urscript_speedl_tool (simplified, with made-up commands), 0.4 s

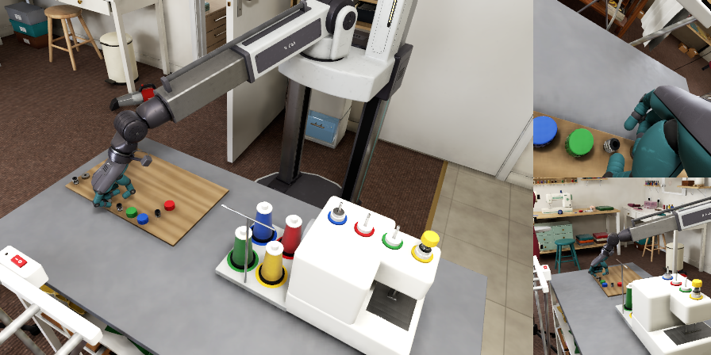R -370 763 749, 10 99 9, -76 13 -64, 16, tips 17 23 104, 17 72 106, 6 36 87, -9 31 78, -18 33 70. Base. Camera 798, 4 65 76, 100 -6 0

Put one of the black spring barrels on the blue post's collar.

speedl(in_tool([0.000, 0.007, 0.045, 0.00, 0.00, 0.00]), a=5)
rq_move(212)
set_thumb([0.000, 0.000, 0.000])
set_index([0.000, 0.000, 0.000])
set_middle([0.000, 0.000, 0.000])
set_ring([0.000, 0.000, 0.000])
set_little([0.000, 0.000, 0.000])
set_base([0.000, 0.000, 0.000])
